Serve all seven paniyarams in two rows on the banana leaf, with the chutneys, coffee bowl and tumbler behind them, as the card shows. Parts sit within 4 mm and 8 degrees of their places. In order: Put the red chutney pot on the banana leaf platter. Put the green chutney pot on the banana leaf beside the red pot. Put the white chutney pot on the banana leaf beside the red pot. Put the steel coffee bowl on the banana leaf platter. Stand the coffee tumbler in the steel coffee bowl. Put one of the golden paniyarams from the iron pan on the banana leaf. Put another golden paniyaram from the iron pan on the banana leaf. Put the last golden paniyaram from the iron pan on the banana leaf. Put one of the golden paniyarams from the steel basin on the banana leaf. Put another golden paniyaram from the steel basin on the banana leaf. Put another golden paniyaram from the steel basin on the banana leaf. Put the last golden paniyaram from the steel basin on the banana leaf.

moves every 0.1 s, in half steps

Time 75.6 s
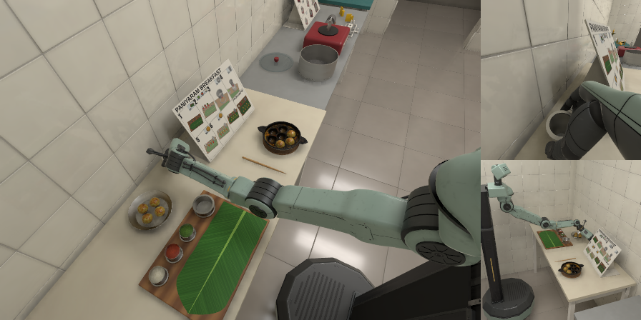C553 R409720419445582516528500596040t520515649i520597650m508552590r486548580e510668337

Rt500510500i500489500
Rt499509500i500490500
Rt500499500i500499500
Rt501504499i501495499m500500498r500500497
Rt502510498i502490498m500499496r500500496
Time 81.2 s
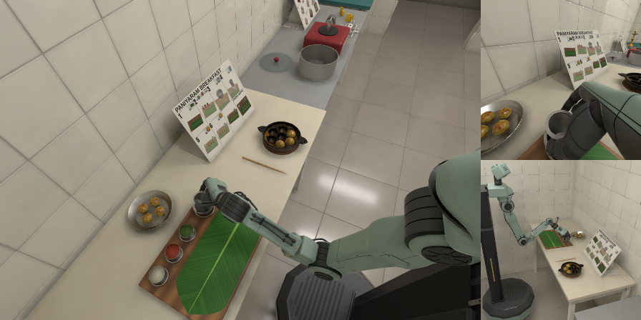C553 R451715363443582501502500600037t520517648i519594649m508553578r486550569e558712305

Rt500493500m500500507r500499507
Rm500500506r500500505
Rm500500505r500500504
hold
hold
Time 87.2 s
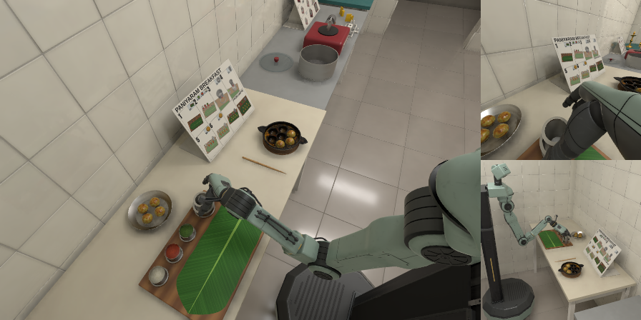C553 R455708362443582501502500600079t520489648i520622649m508552590r486549579e558712305

Ri500503499
hold
hold
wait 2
R502496502500496500500t500507501i500497500
R504490504500492500500t500510501i500494501
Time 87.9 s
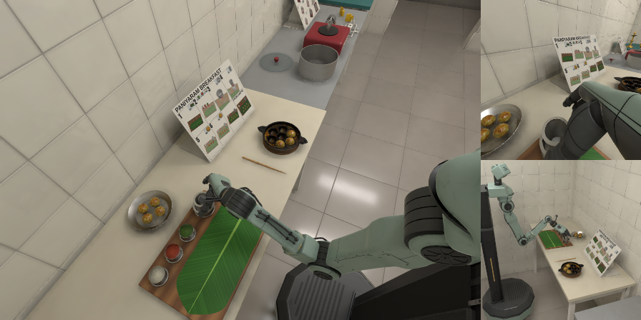C553 R455708363443582500501500600078t520489648i520621650m508552590r486549579e558712305

R512486514500486498500t500512501i500492500
R523484525502482494500t499511500i499494499
R539486543504478490500t499511500i500496498
R552488558504474488500t500506500i500495499
R564492568506470486500t500506500
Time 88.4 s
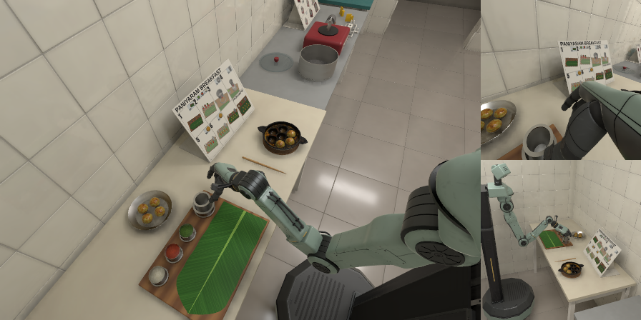C553 R464704372449586492482498598054t519507649i520608650m508552590r486549579e559712311

R570494574508470486500i500495500
R571498576510472486500t500501500i500498500
R571500576510474486500t500505500i500493500m500500499r500500499
R571500576510474486500t500501500i500497500m499500500r500500501
R571502576512474486500t500505500i500495500m500500499r500499500
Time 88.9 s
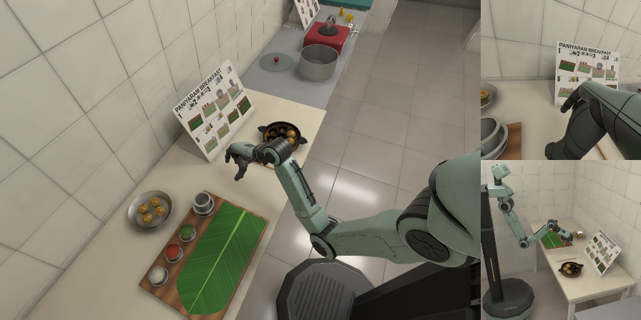C553 R484704393463592489455493589045t520512649i520601650m508552589r486549579e563710323

R571504576514476488500t500499500i500501500m500500501r500500501
R571506576514476488500
R572506574514476488500
R572508574514474490500
R572510574514474492500
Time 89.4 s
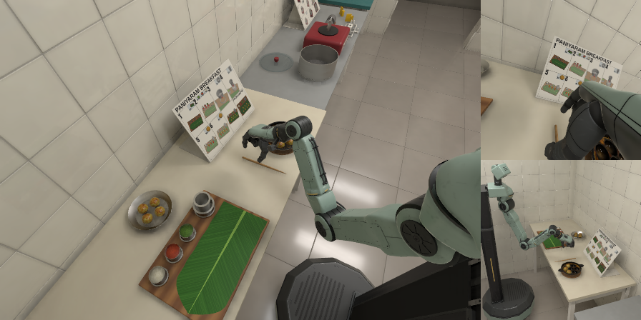C553 R504706414475597494434488574046t520511649i520601650m508552590r486549580e569707335

R574512575516474493500
R574514573516474493500
R572516572516474493500
R568520570516472495500
R562524564516472497500
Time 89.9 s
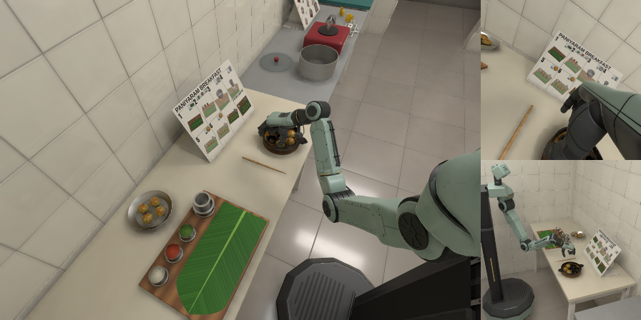C553 R524711435482598503416483551047t520511649i520601650m508552590r486549580e576701348

R550524550512474496500
R535524533508478498500
R519520517506484498500
R506516506502490500500
R502508502
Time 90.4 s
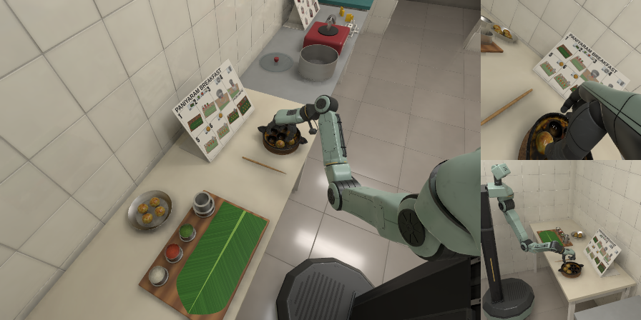C553 R532717444482598506408481533047t520511649i520601650m508552590r486549580e580696355

hold
hold
hold
R500508500502500498500
R500516500
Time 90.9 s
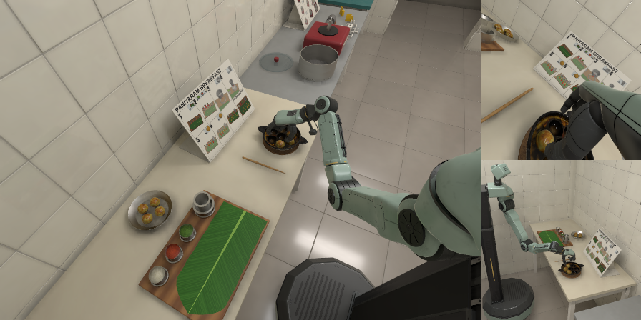C553 R533718444482598507407481533047t520511649i520601650m508552590r486549580e580697355

R500522498
R502526500
R502524500
R498520500
R494512502
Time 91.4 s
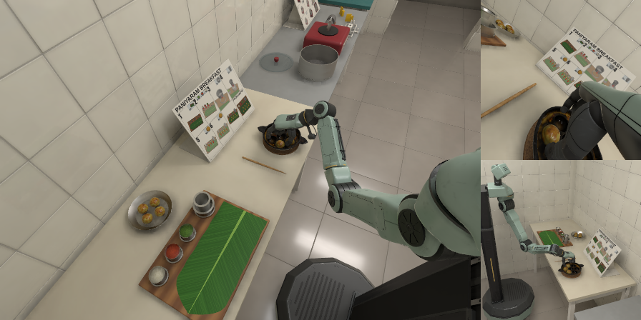C553 R533724444482598507407481533047t520511649i520601650m508552590r486549580e580698353

R492506504
R490506504
R490506504
R492504502
R494504502t500504500
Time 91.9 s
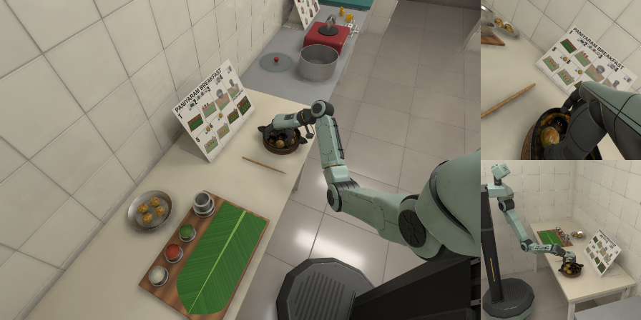C553 R531724445483598506407482533050t520507648i520601650m508552590r486549580e579697354

R494502502
R494498500t500506500
R494496500t500505500
R494492502
R492490502
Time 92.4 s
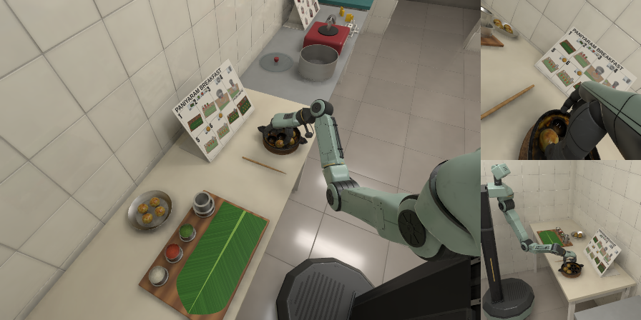C553 R530723445483598507407481533048t519510648i520601650m508552590r486549580e579697354

R490490502t501504500
R490490502t501505501
R490492504
R490494504
R490494504t502507500
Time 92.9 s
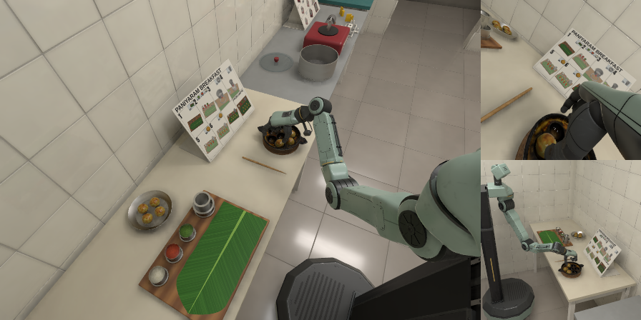C553 R528720446483598507407482533050t519508649i520601650m508552590r486549580e578696355

R492492502
R498490500t501505500
R510490496t501500500
R520494495t500497500
R522502493t499496500
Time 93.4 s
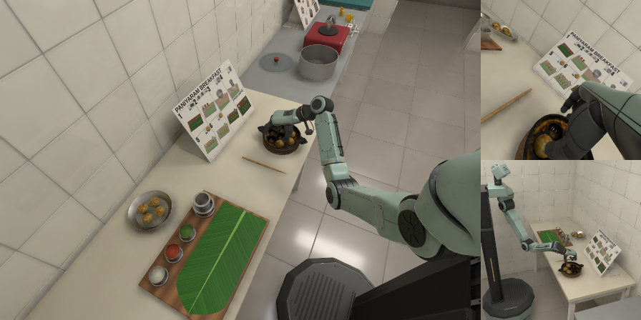C553 R530718445482598507408481533045t520513649i520601650m508552590r486549580e579696355

R518506493
R510504494
hold
hold
hold
R506504500496492488500t500502497i500497494
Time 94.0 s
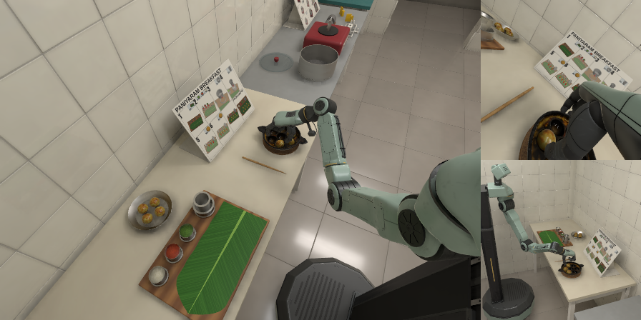C553 R532719444482598507408481533047t519511649i520601650m508552590r486549580e580697354

R510506498493482476500t500506490i500493489
R510504498493476472500t502510482i502491484
R510504498493478474500t502509483i502492486
R506500498495488484500t501504490i501497492
R502498498t501503496i500502501
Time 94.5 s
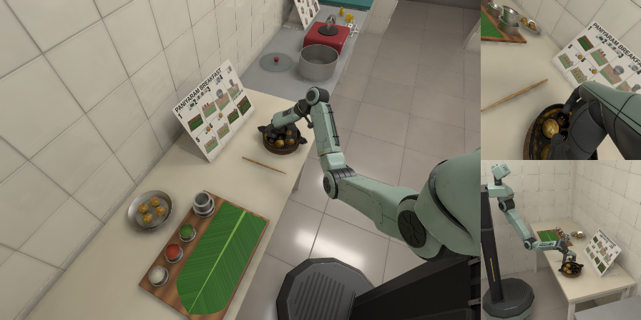C553 R536721443503600500402503517029t522523629i522589630m508552590r486549580e576690363

Rt501505499i500500503m500500498r500500498
R500502500t500499500i500499499m500500499r501500500
R500510500t499498502i500499500
R500520500t500501500i501497497m500500499r500500499
R500530500t500501500i500499499m500500501r499500500
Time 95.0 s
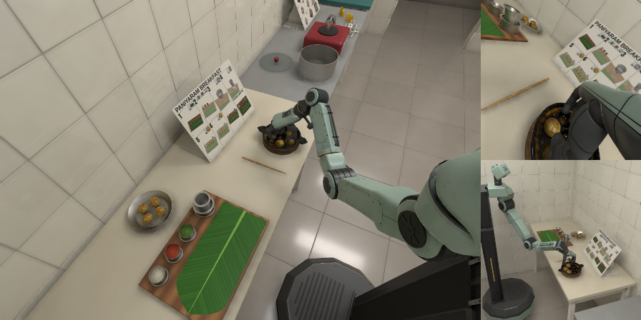C553 R536723443503600500402503517027t522524630i522589632m508552589r487549579e576690362

R500534500i500500499m500500501
R500532500i500501500r500500501
R500526500
R500520500
R500514500
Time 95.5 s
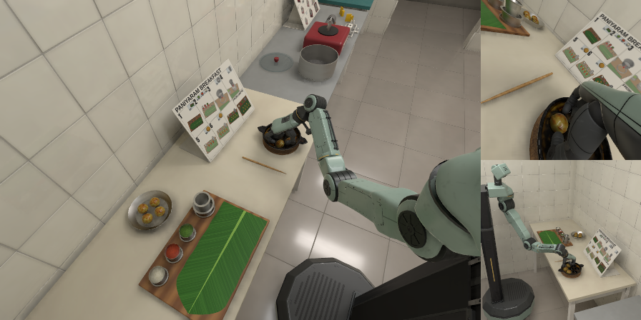C553 R536730443503600499402503517026t522525629i522588630m508552590r486549580e577691361

hold
hold
Rt500502500i500499501
Rt500506500i500495501
Rt500509500i501492501
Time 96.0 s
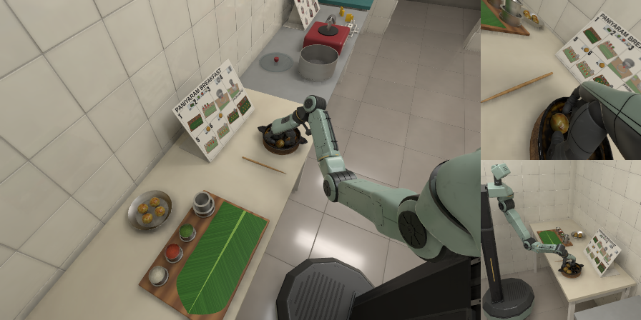C553 R535731443503600500402503517023t523527629i522587630m508552590r486549580e577692360

Rt500510500i501490501
Rt500499499i500500499
Rt500500498i500499498m500500496r500500497
Rr500500496
Rt500502499i500497500m500500496
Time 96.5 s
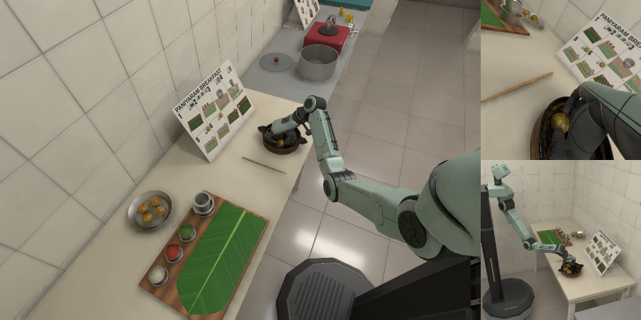C553 R536731443503600500402503517018t523530628i523583629m508553586r487549577e577692360

Rm500500496r500500497
Rt500503500m500500496r500500497
Ri500497500m500500496r500500497
Rm500500496r500501497
R500500500r500501497
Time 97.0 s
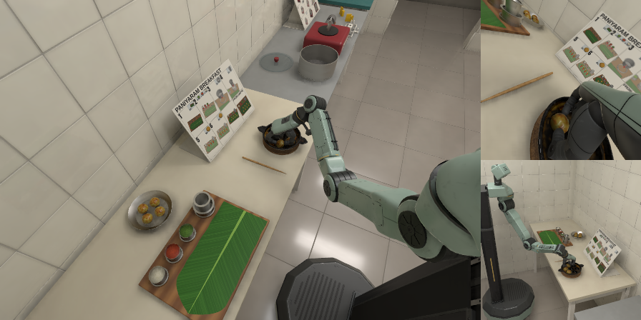C553 R536731443503600500402503517018t523531629i523582630m508553580r487549572e577692360

R500496500
R500492500t500503499i500496499m500501499r500501498
R500490500
R500486498i500498499r500501500
R500482498t500502500m500500502r500500502
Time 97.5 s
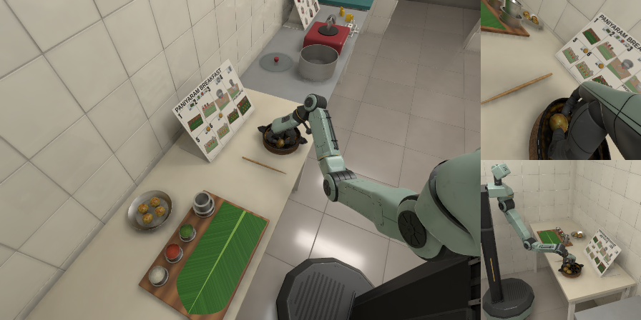C553 R536729443503600500402503517017t522531628i523581630m508553578r486551570e577691361

R500480500m500499503r500499502
R500478500r500499502
R500480500m500500502
R500486500
R500492500
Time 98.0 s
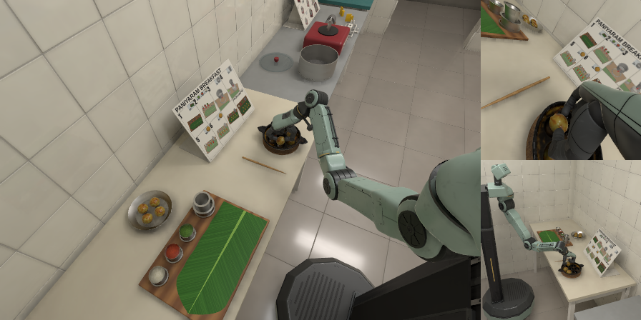C553 R536724443503600500402503517017t522531629i523581630m508553582r486550572e576690362

hold
hold
hold
R500488500
R498478496
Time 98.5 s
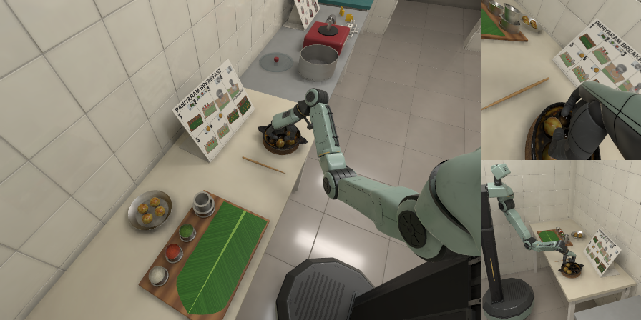C553 R536723443503600500402503517015t522532629i523580629m508553582r486550572e576690362

R489474482500498502500i500499500r500500501
R475476461500496504500t500501499
R473484457502496504500t500502500i500498501m500499508r500499507
R485494473t499500500i500500501
Rt500502500i500498500m500500504r500499503
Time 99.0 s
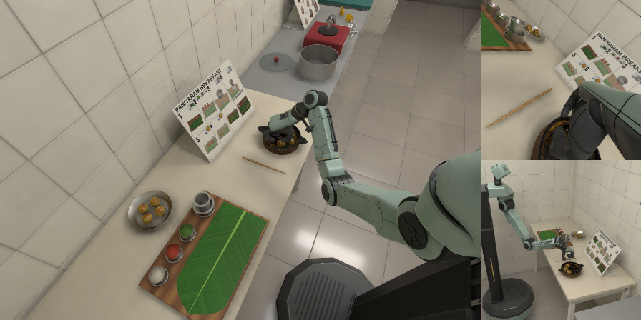C553 R531717436501600501401501515012t522534628i523579630m508552589r487549579e575694358

Rt500501500i500498500m500501501r500500502
R500500500500500500500t501500500i500499500r500500501
Rt500502499i500498499m500500499r500500499
R504504504t500500499i500500499m500500499r500500499
R510512514t499495501i499505500m500499500
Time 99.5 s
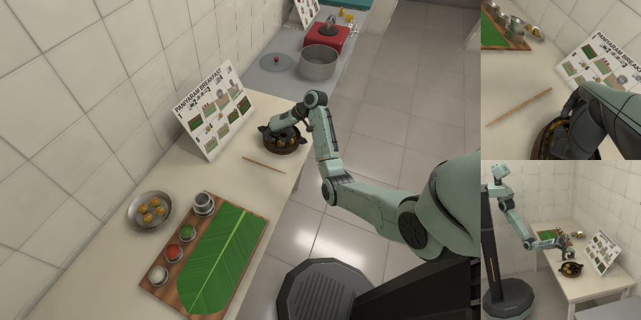C553 R532718437501600501401501515010t523536627i524577629m508553588r487549578e575693358

R513520522498502498500t500491501i499510501m500500501r500500501
R517526529t500491502i499510501m500500502
R517524527498502498500t500494500r500500501
R513516520500502498500
R506508510
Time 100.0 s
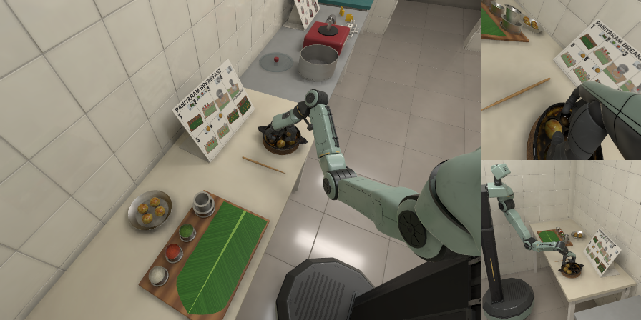C553 R536724443503600499401503517026t522525629i522588630m508552590r487549579e576690362

R502502502
R500500500
hold
hold
R500508500
R500520500
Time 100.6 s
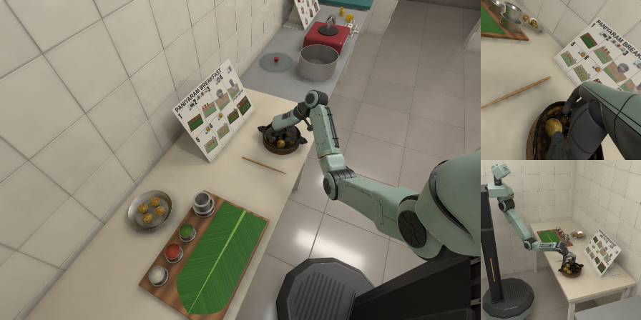C553 R536725443503600500401503517026t522525629i522588630m508552590r487549579e577691362

R498526500
R498528500
R500524498
R500518498
R500510500
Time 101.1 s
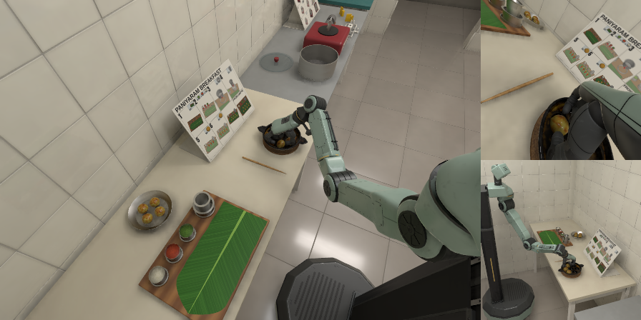C553 R535731443502600500401502517026t522525629i523587630m508552590r487549579e577692360

hold
Ri499501501
Rt500502500i500498501
Rt500506500i500495501
Rt500509500i501492501
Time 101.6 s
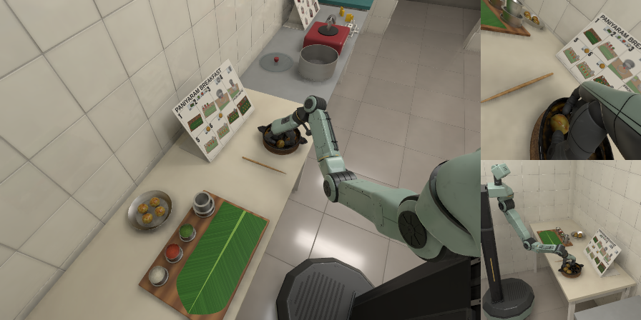C553 R535731443502600500401502517020t522529629i523584630m508552590r487549579e577692360

Rt500507500i500496501
Rt500500499i500500501m500500498r500500499
Rt500500499i500500499m500499496r500500496
hold
Rt500502500i500498500m500500496r500500496
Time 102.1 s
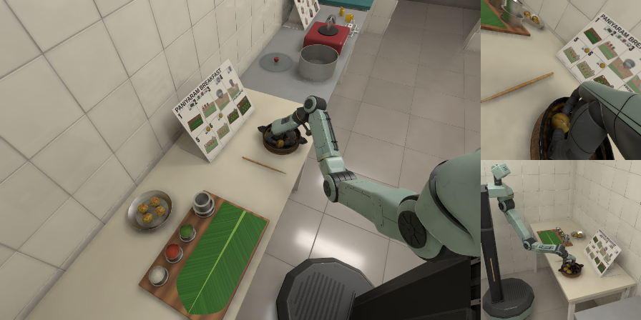C553 R535731443502600500401502517017t523531628i523582629m508552587r487549576e577692360

Rm500500496r500500497
Rt500503500i500497501m500500496r500500497
Rt500503499m500500496r500501497
Rm500500496r500501497
R500500500t500504499i500497500m500501497
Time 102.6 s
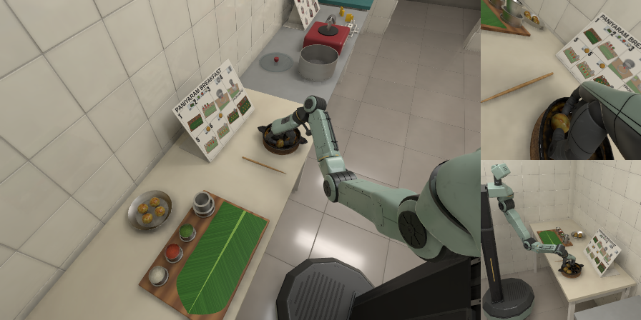C553 R535731443502600500401502517016t522531628i523581630m508552580r487550571e577692360

R500496500m500501498r500501498
R500494500i501496499m500501499
R500490500
R500484500
R500480500t500503499
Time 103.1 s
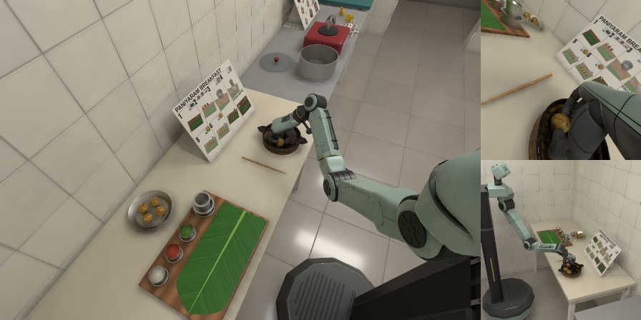C553 R535728443503600500401502517016t522532629i523581631m508553578r487550569e577691361

R500478500t500502500i500497499m500500501r500500501
R500480500m500500502r500500502
R500482500t500502499m500500503r500499503
R500486498
hold
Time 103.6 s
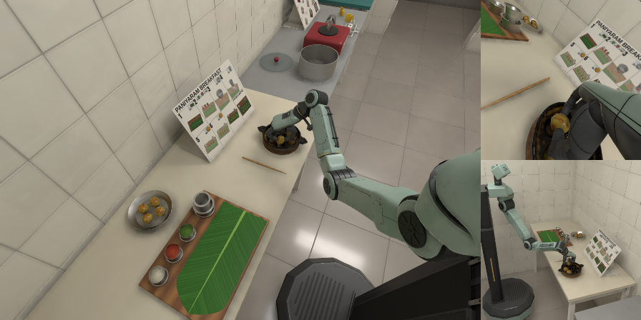C553 R535724443503600500401503517016t522531629i523581631m508553581r487550572e576691362

hold
R500490500
R498478498
R489472482500500502500
R475474461500498504500
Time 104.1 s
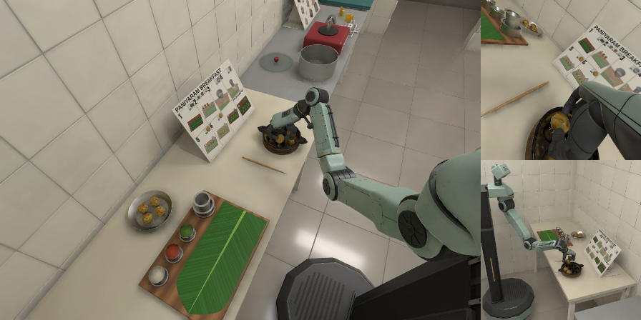C553 R534719440501600500401501517016t522531629i523581631m508553581r487550572e576691361

R464482443500496506500
R456488426500496506500
R449492416502496508500
R445494412502496508500t500503499i501496498
R445498408500496508500m500500499r500501499
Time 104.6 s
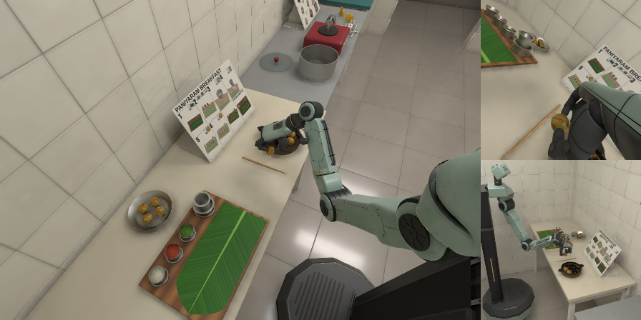C553 R520716419495600502401495513016t522531629i523581630m508553581r487550572e573701347

R445500408500496510500t500504499m500500498r500501498
R445500410500496510500
R445500410500496510500m500500498r500500498
R445502410500496510500
R445504410500496510500
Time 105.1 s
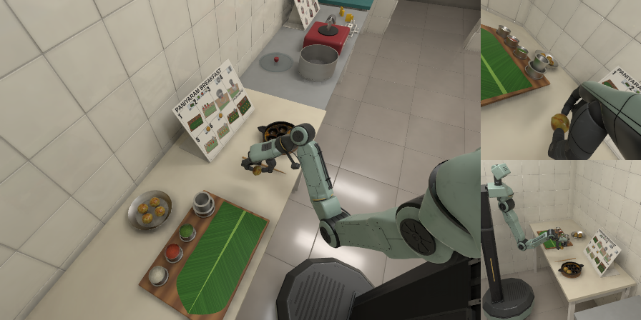C553 R505716393486599503401486510016t522531629i523581630m508553578r487550570e572709329

R445506410502498510500
R445508410502498510500t500503499
R445508408500496510500t500504499
R445508410500496510500
R445510410500496510500
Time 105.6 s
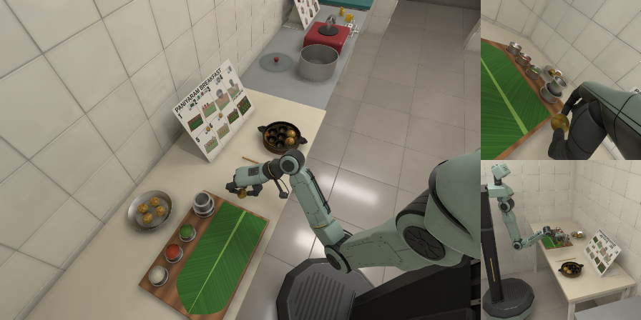C553 R489718368478597504403478507016t522531629i523581630m508553578r487550569e574715311

R445512410500496510500
R447516414502496510500
R451520418502496510500
R458522431500496510500
R468524447500496508500
